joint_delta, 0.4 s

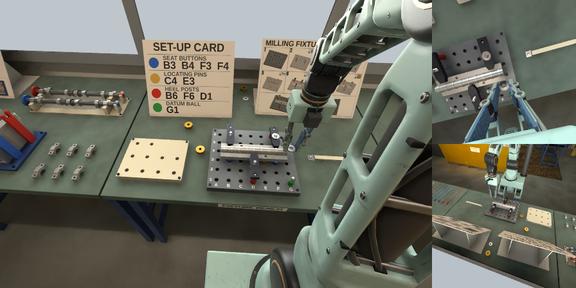R joints -4 9 -16 122 3 49 -13, 405 -72 136, 1 -1 -100, -1 -100 1, 25. Torso joints 294. Base. Camera -4 139 624, 63 4 -77, 6 -100 0

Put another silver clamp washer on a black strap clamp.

R415459556560489480646492 B500500500
